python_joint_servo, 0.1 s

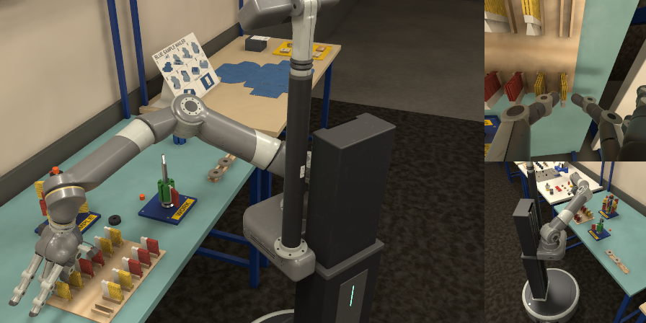R joints -42 61 67 76 -89 82 -36, 236 696 79, 11 21 -97, -56 82 11, 20, tips 0 -23 175, 30 124 157, 0 21 178, -30 122 159. Torso joints 690. Base. Camera -800 832 986, 70 -49 -51, -58 -82 -1
arm.servo_j([-0.730, 1.057, 1.174, 1.320, -1.555, 1.424, -0.631])
arm.gripper.move(0.020)
arm.move_thumb(0.000, -0.023, 0.175)
arm.move_index(0.030, 0.124, 0.157)
arm.move_middle(0.000, 0.021, 0.178)
arm.move_ring(-0.030, 0.122, 0.159)
torso.move(0.690)
base.move(0.000, 0.000, 0.000)

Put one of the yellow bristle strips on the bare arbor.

arm.servo_j([-0.724, 1.078, 1.185, 1.330, -1.579, 1.416, -0.621])
arm.move_ring(-0.030, 0.125, 0.156)
